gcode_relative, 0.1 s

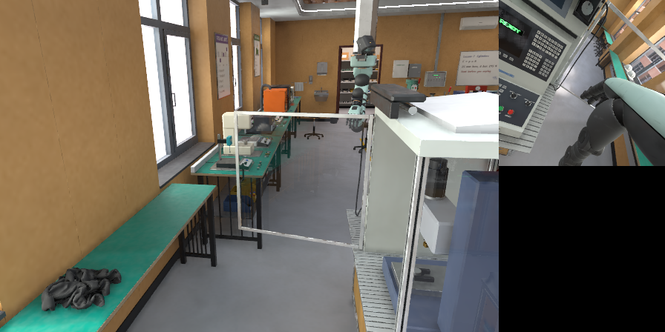R 494 33 1378, 0 0 -100, 100 0 0, 96, tips 15 -12 123, 26 105 124, 5 106 125, -16 106 122, -40 102 103. Base. Camera 2880 309 1825, -87 -39 -30, -40 91 -3

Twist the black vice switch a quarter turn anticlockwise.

M100 (base) 12.9 -29.0 3.8
